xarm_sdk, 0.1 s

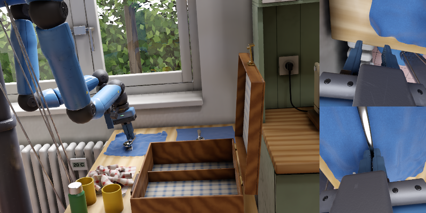R 401 74 38, 15 -9 -98, 82 -54 17, 7. L 369 218 63, 8 -6 -99, -54 -84 0, 40. Base. Camera -185 -1514 659, 41 87 -28, 89 -45 -10
right.set_servo_cartesian([400.8, 74.0, 37.8, 170.0, -0.1, 56.7])
right.set_gripper_position(62)
left.set_servo_cartesian([369.2, 217.6, 63.4, 179.9, -5.8, -32.7])
left.set_gripper_position(362)
base.move(0.0, 0.0, 0.0)

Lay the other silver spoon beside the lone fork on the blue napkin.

right.set_servo_cartesian([400.7, 73.3, 37.8, 170.0, -0.1, 56.9])
right.set_gripper_position(4)
left.set_servo_cartesian([369.0, 217.6, 63.5, 179.9, -5.8, -32.7])
base.move(0.0, -0.1, 0.0)
